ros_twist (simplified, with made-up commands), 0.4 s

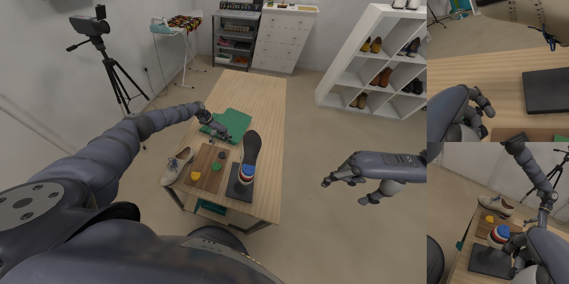R 331 -240 382, -17 4 -98, 20 98 1, 44, tips 15 7 125, 15 87 126, 6 44 74, -10 40 66, -22 39 60. L 575 139 106, -36 -16 -92, -41 91 0, 37, tips 15 -11 114, 15 -83 115, 6 -44 74, -10 -40 66, -21 -39 60. Camera 121 24 729, 57 20 -79, 32 -95 0

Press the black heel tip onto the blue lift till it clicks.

right_twist: {linear: {x: 0.000, y: 0.000, z: 0.000}, angular: {x: 0.00, y: 0.00, z: 0.00}}
right_gripper: {position: 0.044}
right_thumb: {thumb_x: 0.000, thumb_y: 0.000, thumb_z: 0.000}
right_index: {index_x: 0.000, index_y: 0.000, index_z: 0.000}
right_middle: {middle_x: 0.000, middle_y: 0.000, middle_z: 0.000}
right_ring: {ring_x: 0.000, ring_y: 0.000, ring_z: 0.000}
right_little: {little_x: 0.000, little_y: 0.000, little_z: 0.000}
left_twist: {linear: {x: 0.045, y: -0.004, z: -0.090}, angular: {x: 0.01, y: -0.03, z: 0.10}}
left_gripper: {position: 0.037}
left_thumb: {thumb_x: 0.000, thumb_y: 0.000, thumb_z: 0.000}
left_index: {index_x: 0.000, index_y: 0.000, index_z: 0.000}
left_middle: {middle_x: 0.000, middle_y: 0.000, middle_z: 0.000}
left_ring: {ring_x: 0.000, ring_y: 0.000, ring_z: 0.000}
left_little: {little_x: 0.000, little_y: 0.000, little_z: 0.000}
